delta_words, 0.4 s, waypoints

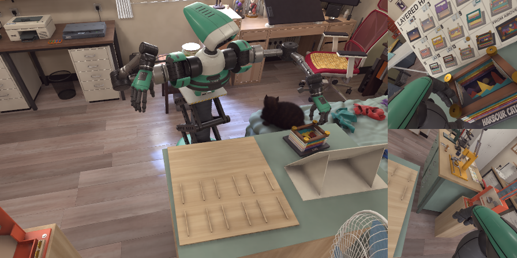R -204 616 882, 0 100 0, -27 0 -96, 96, tips 15 -12 123, 21 106 124, 4 106 125, -13 107 122, -28 104 102. L 651 822 1001, 0 100 0, -45 0 89, 30, tips 16 -24 124, 24 -69 126, 6 -69 125, -10 -42 63, -22 -40 57. Base. Camera 925, 0 66 75, 100 0 0

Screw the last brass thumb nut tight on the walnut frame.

R right 0t500500500m500500500 L up 1 near 1 ccw 50 open 1t501501500i500500500m500500500r500501502l501500502 B500500500
